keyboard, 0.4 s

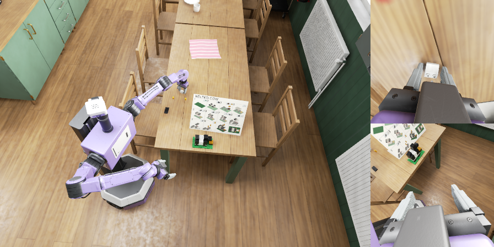R -48 1339 552, 51 76 40, 61 0 -79, 94. L 41 1662 1440, 0 100 0, 83 0 -56, 46. Base. Camera 2431, 3 84 55, 100 -4 0

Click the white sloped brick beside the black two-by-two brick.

L> r4 x26
